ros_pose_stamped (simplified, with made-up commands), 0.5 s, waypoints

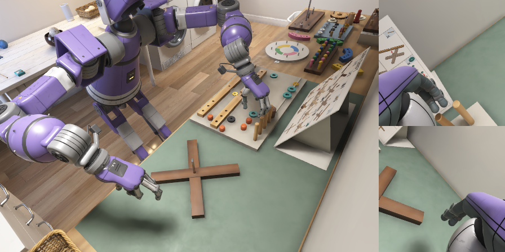R 511 -396 173, 0 0 -100, 91 41 1, 96, tips 15 -12 123, 24 105 124, 6 106 125, -10 40 66. L 605 96 142, -2 -5 -100, -99 10 2, 48, tips 15 -15 124, 24 -78 125, 6 -78 125, -10 -40 66. Base. Camera 876 -542 736, -49 52 -70, 79 61 -10
right_pose: {position: {x: 0.5109, y: -0.3956, z: 0.1726}, orientation: {x: 0.541, y: 0.841, z: 0.003, w: 0.000}}
right_gripper: {position: 0.0960}
right_thumb: {thumb_x: 0.0151, thumb_y: -0.0123, thumb_z: 0.1230}
right_index: {index_x: 0.0237, index_y: 0.1054, index_z: 0.1243}
right_middle: {middle_x: 0.0061, middle_y: 0.1063, middle_z: 0.1253}
right_ring: {ring_x: -0.0102, ring_y: 0.0404, ring_z: 0.0664}
left_pose: {position: {x: 0.6053, y: 0.0963, z: 0.1419}, orientation: {x: 0.669, y: -0.743, z: 0.012, w: 0.027}}
left_gripper: {position: 0.0480}
left_thumb: {thumb_x: 0.0153, thumb_y: -0.0151, thumb_z: 0.1243}
left_index: {index_x: 0.0236, index_y: -0.0780, index_z: 0.1252}
left_middle: {middle_x: 0.0061, middle_y: -0.0782, middle_z: 0.1251}
left_ring: {ring_x: -0.0099, ring_y: -0.0402, ring_z: 0.0665}
base: {forward: 0.0000, left: 0.0000, turn_left: 0.000}

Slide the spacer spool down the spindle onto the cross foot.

right_pose: {position: {x: 0.5107, y: -0.3954, z: 0.1728}, orientation: {x: 0.541, y: 0.841, z: 0.003, w: 0.000}}
right_thumb: {thumb_x: 0.0149, thumb_y: -0.0120, thumb_z: 0.1231}
right_middle: {middle_x: 0.0054, middle_y: 0.1063, middle_z: 0.1253}
right_ring: {ring_x: -0.0102, ring_y: 0.0404, ring_z: 0.0663}
left_pose: {position: {x: 0.6221, y: 0.2069, z: 0.1446}, orientation: {x: 0.771, y: -0.636, z: 0.005, w: 0.008}}
left_gripper: {position: 0.0483}
left_thumb: {thumb_x: 0.0154, thumb_y: -0.0149, thumb_z: 0.1243}
left_index: {index_x: 0.0244, index_y: -0.0782, index_z: 0.1252}
left_middle: {middle_x: 0.0060, middle_y: -0.0787, middle_z: 0.1258}
left_ring: {ring_x: -0.0099, ring_y: -0.0402, ring_z: 0.0667}
base: {forward: 0.0000, left: 0.0001, turn_left: 0.000}
